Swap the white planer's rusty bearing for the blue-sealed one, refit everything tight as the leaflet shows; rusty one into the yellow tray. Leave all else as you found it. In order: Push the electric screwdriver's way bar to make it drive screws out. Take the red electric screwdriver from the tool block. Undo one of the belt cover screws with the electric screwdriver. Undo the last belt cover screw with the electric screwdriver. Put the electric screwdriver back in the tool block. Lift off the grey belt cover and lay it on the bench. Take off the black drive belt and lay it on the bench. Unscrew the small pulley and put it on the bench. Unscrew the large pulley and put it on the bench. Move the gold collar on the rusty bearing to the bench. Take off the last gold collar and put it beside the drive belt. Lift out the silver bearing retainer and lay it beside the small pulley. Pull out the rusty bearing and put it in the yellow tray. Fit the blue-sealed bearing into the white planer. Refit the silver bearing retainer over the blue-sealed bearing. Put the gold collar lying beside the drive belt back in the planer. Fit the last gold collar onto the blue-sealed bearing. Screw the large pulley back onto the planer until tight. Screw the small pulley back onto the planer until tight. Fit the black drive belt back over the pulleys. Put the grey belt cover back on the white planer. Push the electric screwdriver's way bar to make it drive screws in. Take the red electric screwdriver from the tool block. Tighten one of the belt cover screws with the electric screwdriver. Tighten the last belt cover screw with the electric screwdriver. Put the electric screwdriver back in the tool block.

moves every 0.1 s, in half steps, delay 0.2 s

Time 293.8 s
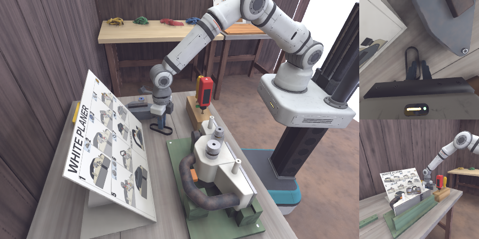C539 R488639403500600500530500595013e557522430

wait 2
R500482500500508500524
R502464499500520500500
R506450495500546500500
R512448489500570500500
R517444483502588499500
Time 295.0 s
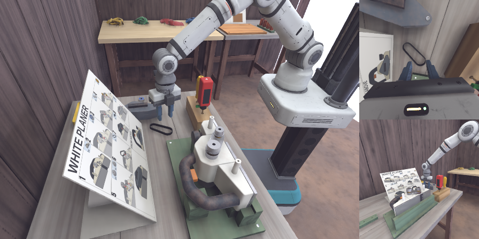C539 R493620398499600500592501538037e566510430

R526446472500598500500
R527448471502594499500
R524454476502584499500
R520460477499574498500
R521462479499574498500
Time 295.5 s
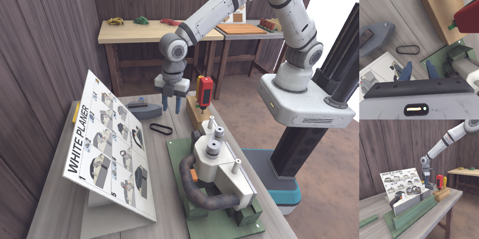C539 R499607391500600500591501458037e573502428

R524458473500582500500
R529456469500590500500
R534458465500596500500
R534462465499598498500
R535464461499600498500
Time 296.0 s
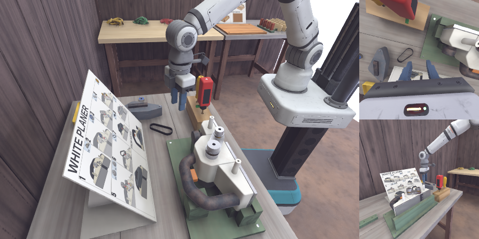C539 R506597385499600500541500409037e579497427

R535466461499600498500
R538470461502600499500
R538474461502600499500
R540478457500600500500
R541482456499600498500
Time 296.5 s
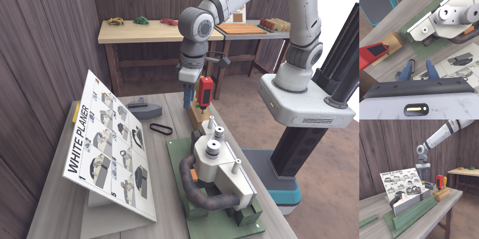C539 R514588375500600500458500409037e586494424

R541484456499598498500
R543486455500598500500
R543490455500600500500
R544492453500600500500
R543496455500594500500
